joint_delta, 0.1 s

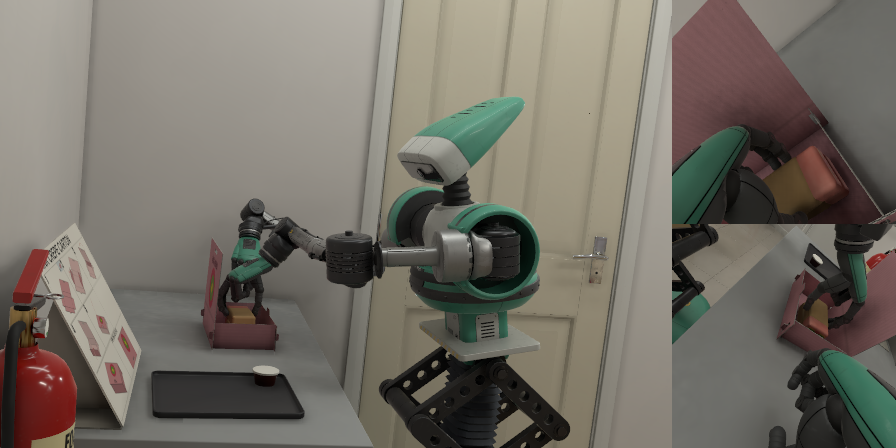R joints 35 49 4 89 84 -110 -71, 467 -388 62, 0 -5 -100, 14 99 -5, 27, tips 16 17 106, 16 76 108, 6 43 75, -10 40 66, -22 39 60. L joints 93 -4 -89 80 46 -88 87, 517 -164 58, -1 -1 -100, -100 -4 1, 54, tips 15 -11 124, 24 -81 126, 6 -81 126, -10 -42 58, -22 -41 52. Torso joints 198. Base. Camera 742 1667 498, -23 -97 -11, -97 22 10

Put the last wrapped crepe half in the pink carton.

R499500501501500500500499t500500501i500500500m500500500r500500500l500500500 L515504508520496481505504t500502500i500497500m500497500r500500500l501501501
